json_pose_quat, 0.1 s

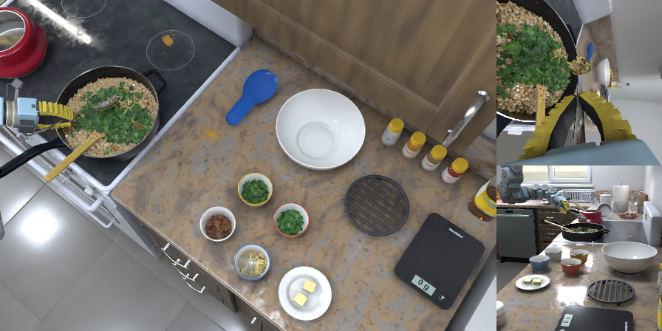R 3 332 178, 68 57 -46, 31 35 88, 2. Base. Camera 737 8 1375, -20 33 -92, 87 48 -1
{"arm": {"position": [0.003, 0.332, 0.178], "rotation": [0.234, 0.332, 0.789, 0.461], "gripper": 0.002}, "base": [0.000, 0.000, 0.000]}

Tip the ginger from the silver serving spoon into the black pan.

{"arm": {"position": [0.008, 0.336, 0.191], "rotation": [0.325, 0.185, 0.826, 0.423], "gripper": 0.000}}
